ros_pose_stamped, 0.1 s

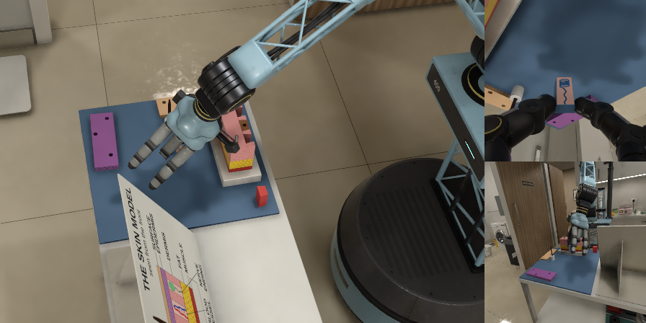R 840 52 949, 28 -29 -91, 75 66 2, 18, tips 0 -22 176, 30 105 171, 0 19 178, -30 106 171. Camera 1026 1064 2237, -19 -58 -79, -97 22 7
pose: {position: {x: 0.8403, y: 0.0515, z: 0.9493}, orientation: {x: 0.406, y: 0.890, z: -0.077, w: 0.192}}
gripper: {position: 0.0182}
thumb: {thumb_x: 0.0000, thumb_y: -0.0222, thumb_z: 0.1755}
index: {index_x: 0.0303, index_y: 0.1055, index_z: 0.1712}
middle: {middle_x: 0.0000, middle_y: 0.0193, middle_z: 0.1777}
ring: {ring_x: -0.0303, ring_y: 0.1057, ring_z: 0.1710}

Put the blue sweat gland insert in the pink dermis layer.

pose: {position: {x: 0.7971, y: 0.0512, z: 0.9801}, orientation: {x: 0.301, y: 0.933, z: -0.044, w: 0.191}}
gripper: {position: 0.0034}
thumb: {thumb_x: 0.0000, thumb_y: -0.0130, thumb_z: 0.1726}
index: {index_x: 0.0303, index_y: 0.0993, index_z: 0.1750}
middle: {middle_x: 0.0000, middle_y: 0.0062, middle_z: 0.1732}
ring: {ring_x: -0.0303, ring_y: 0.0995, ring_z: 0.1749}
